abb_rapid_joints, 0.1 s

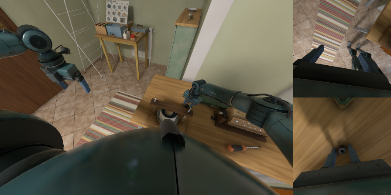R joints 66 22 -98 49 -97 63 -110, 560 -208 18, 0 0 -100, -65 -76 0, 37. L joints -14 100 14 119 98 -85 32, 349 394 302, 0 0 -100, 0 -100 0, 110. Torso joints 508. Base. Camera 103 14 629, 61 12 -79, 19 -98 0
T_ROB_R: MoveAbsJ [66.4,21.7,-97.6,48.9,-96.6,63.4,-109.6], vmax, fine, tool0;
T_ROB_R: g_MoveTo 37.0;
T_ROB_L: MoveAbsJ [-14.5,99.8,14.1,119.4,98.0,-84.8,31.5], vmax, fine, tool0;
T_ROB_L: g_MoveTo 110.0;
Set_torso [508.2];
Set_base [0.0,0.0,0.0];

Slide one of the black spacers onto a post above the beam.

T_ROB_R: MoveAbsJ [66.3,21.7,-97.6,48.9,-96.6,63.4,-109.6], vmax, fine, tool0;
T_ROB_R: g_MoveTo 32.0;
Set_base [0.1,-0.1,0.0];
